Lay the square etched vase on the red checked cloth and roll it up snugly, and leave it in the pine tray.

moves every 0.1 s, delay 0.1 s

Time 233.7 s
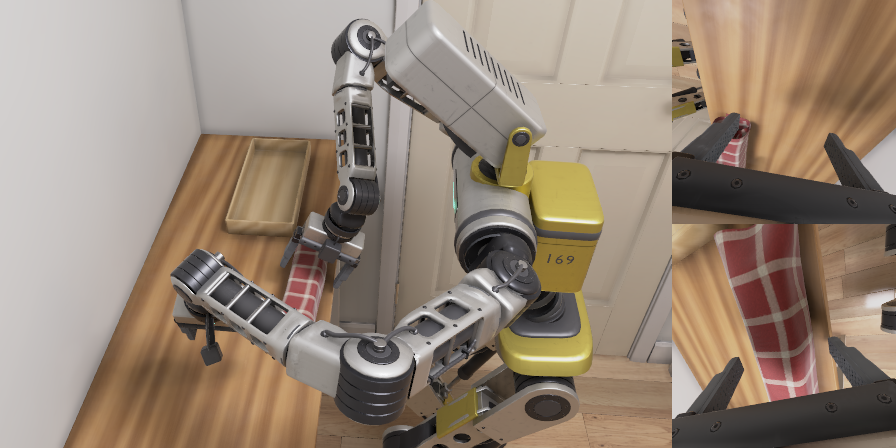C540 R488728482468595504594532490102e510638542 L455713429503595532401500511102e511659368

R492492501498500476500
R494496501499500486500
hold
hold
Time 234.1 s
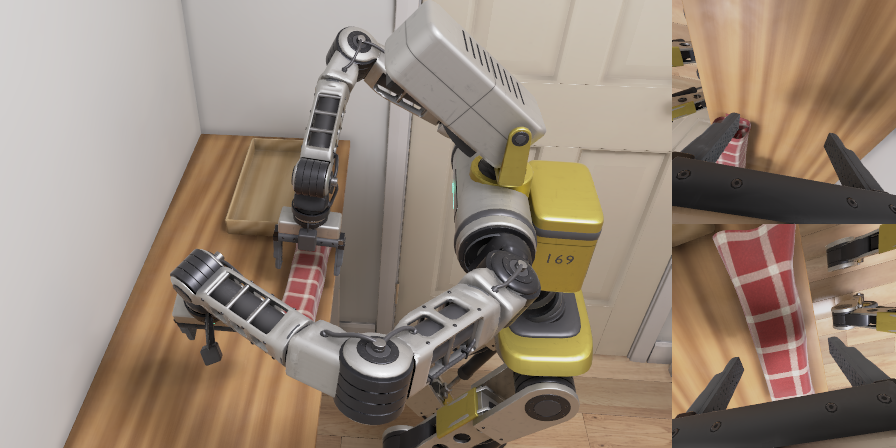C540 R486725482495600501599505489102e508644546 L455713429503595532401500511102e511659368

hold
R499514500499500497500
R499527500499500495500
R498528501500500496500
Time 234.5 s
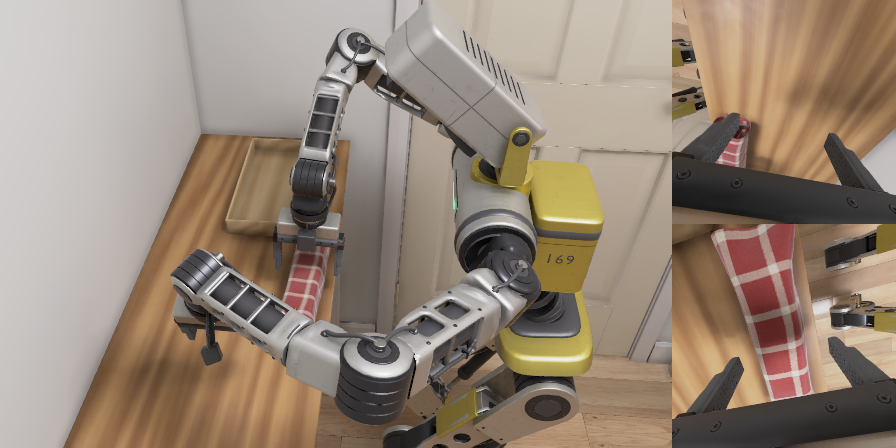C540 R486729482498600500599502489102e506648546 L455713429503595532401500511102e511659368

R498520501500500499460
R499510500500500500460
R500503500500500500460
hold
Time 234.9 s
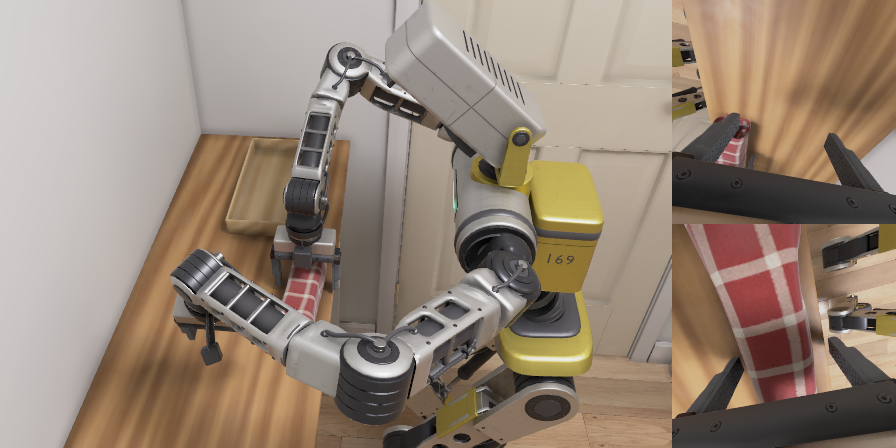C540 R486736482500600500599500489102e504652545 L455713429503595532401500511102e510659368

hold
R500500500500500500460
R500500500500500500490
R500500500500500500490
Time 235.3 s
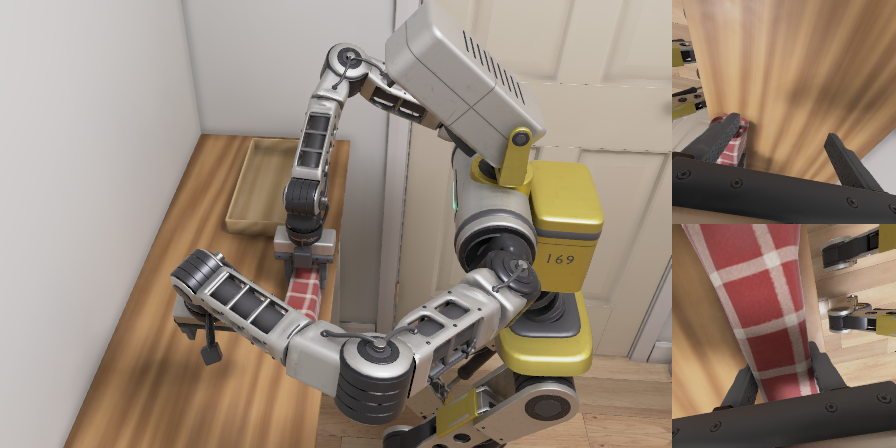C540 R486736482500600500599500489052e504652545 L455713429503595532401500511102e510659368

R500500500500500500490
R500500500500500500490
R500497500
R501481502
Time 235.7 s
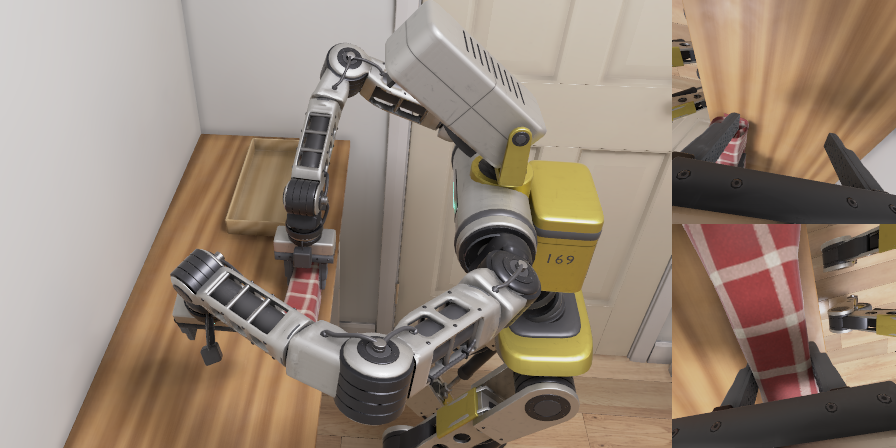C540 R486736482500600500599500489052e504652545 L455713429503595532401500511102e510659368

R502463505
R502452509e514475513
R500451513e516476515
R496458521e516483520
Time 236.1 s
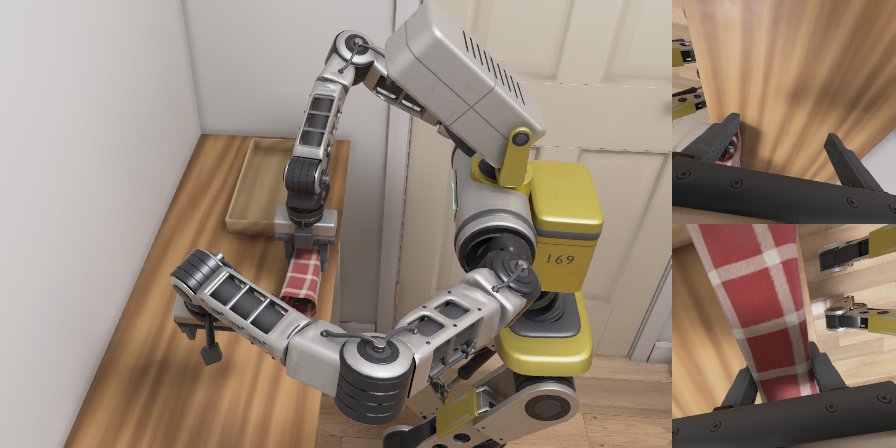C540 R486720485500600500599500489052e510643551 L455713429503595532401500511102e510659368

R492468530e515491526
R487478541500499500500e515498532
R483485550e517502535
R481491557e518506536
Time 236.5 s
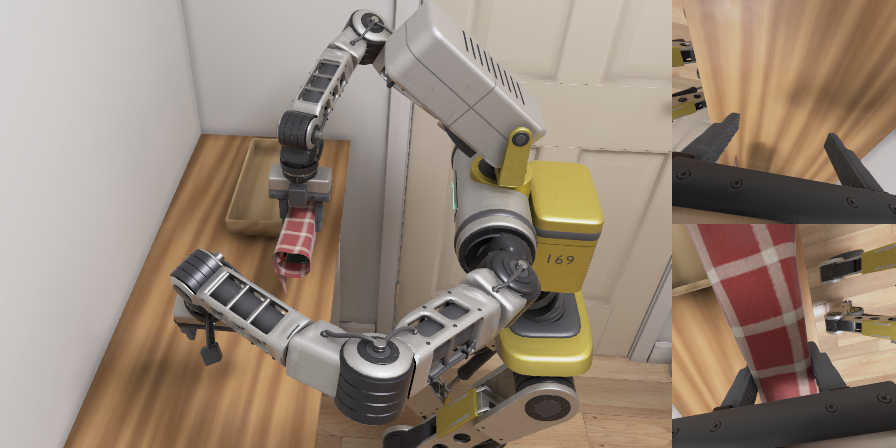C540 R482708500500600500600500490052e517641565 L455713429503595532401500511102e511660368

R481495560501499500500e518509534
R482499560e518510531
R485500559e518511528
R490500556e519510526
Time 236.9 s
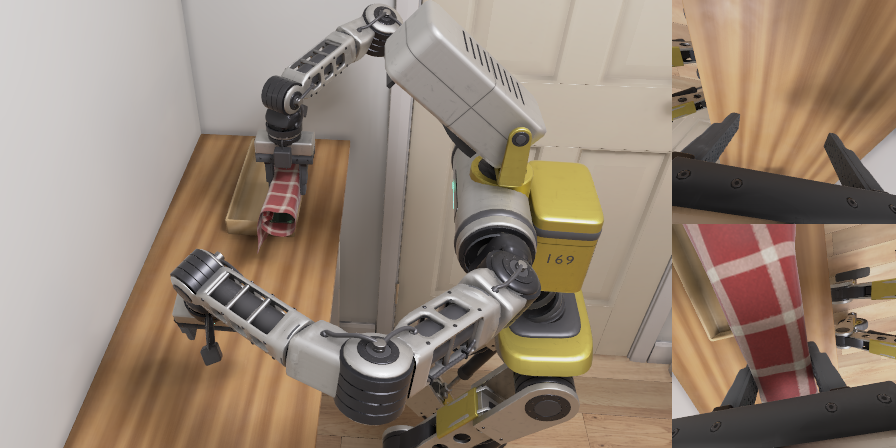C540 R474706526500600500600500491052e525646579 L455713429503595532401500511102e511660368

R495501554e520510524
R500503553e522510523
R502504552e522511521
R503504545e519510517
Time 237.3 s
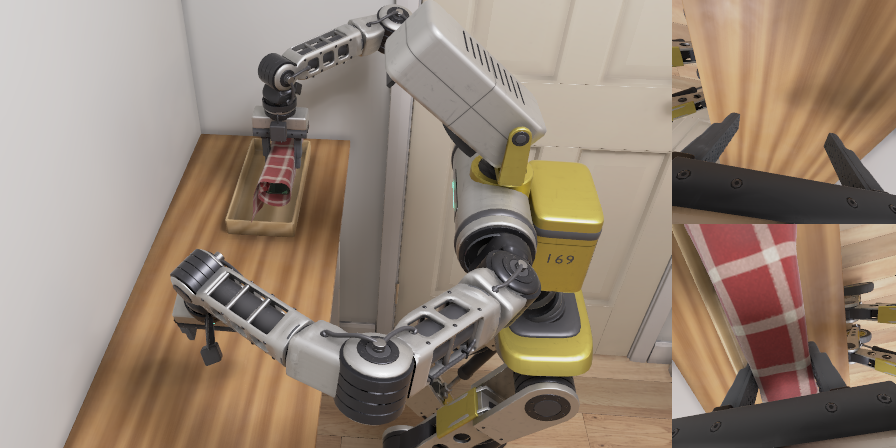C540 R472708550500600500600500491052e534651589 L455713429503595532401500511102e511660368

R503503535e514507512
R502502519
hold
hold
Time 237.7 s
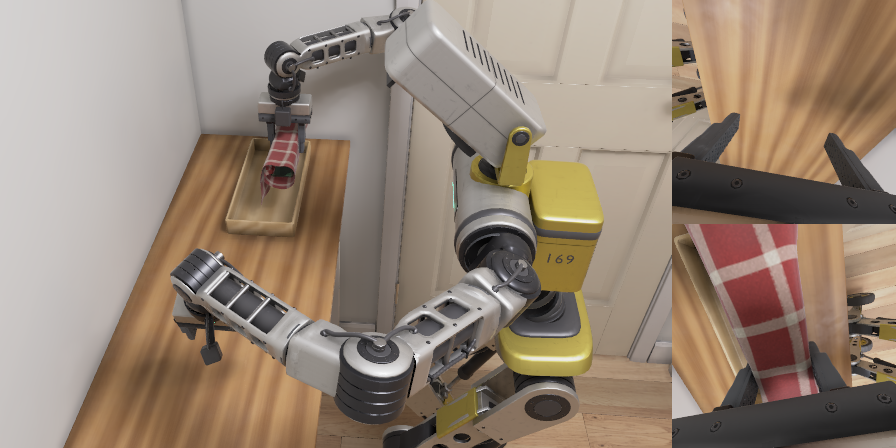C540 R473710563500600500600500491052e539653593 L455713429503595532401500511102e510659368

hold
hold
hold
R500498499
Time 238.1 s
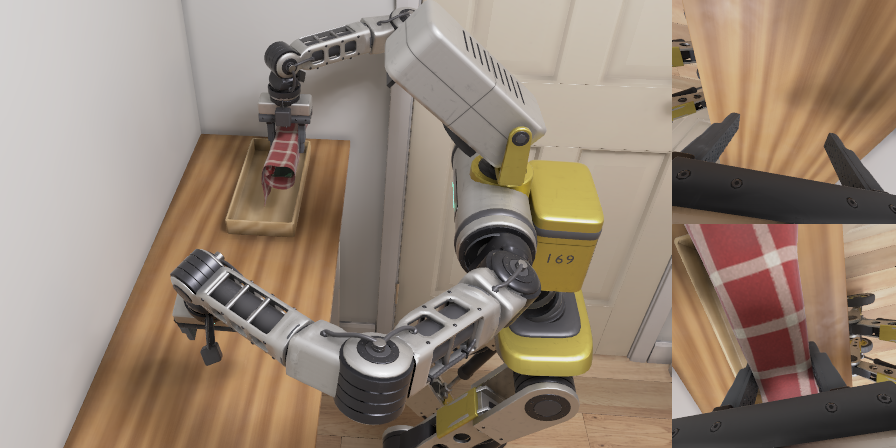C540 R473710562500600500600500491052e538653593 L455713429503595532401500511102e510659368

hold
hold
hold
hold
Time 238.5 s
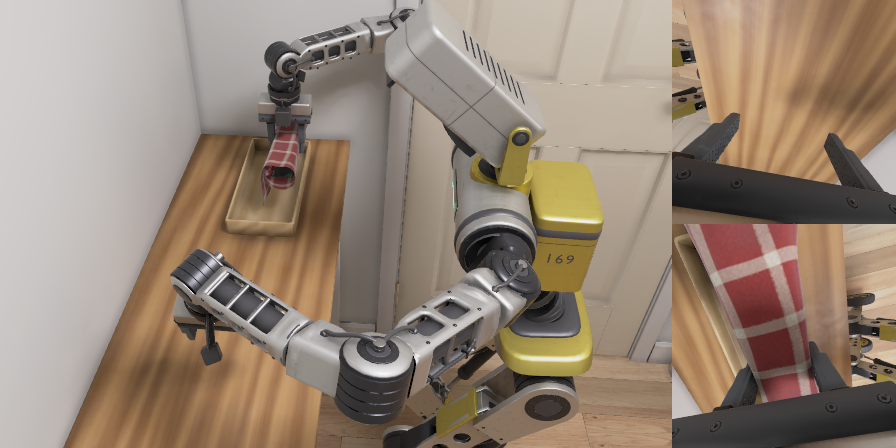C540 R473709562500600500600500491052e538653593 L455713429503595532401500511102e510659368

hold
hold
hold
R501511497
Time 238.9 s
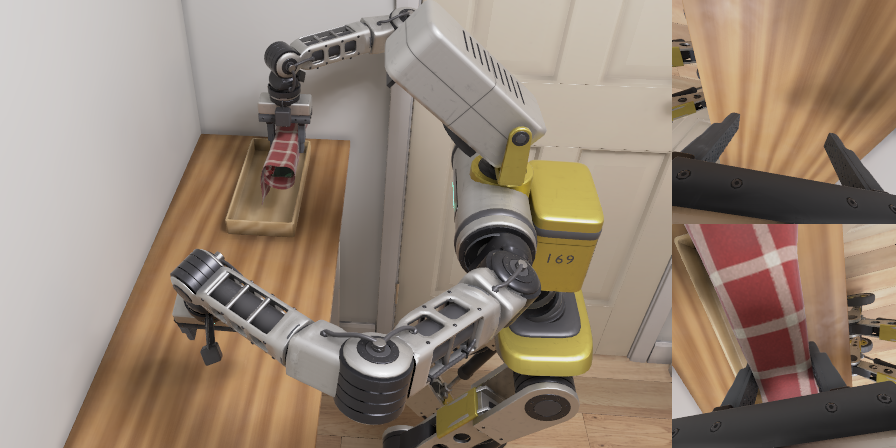C540 R473709562500600500600500491052e538653593 L455713429503595532401500511102e510659368

R502525496
R497530497
R490528499
R485525500
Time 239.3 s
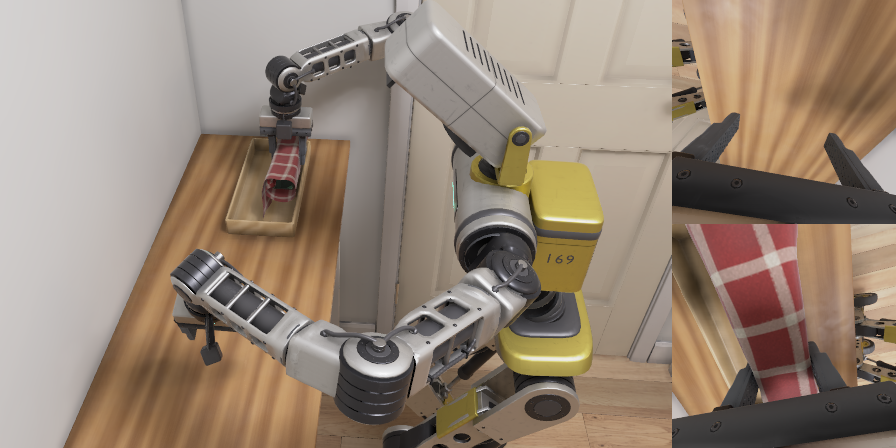C540 R472720561500600500600500491052e535657593 L455713429503595532401500511102e510659368

R484523502
R483519502
R484516502
R486512501e487503491
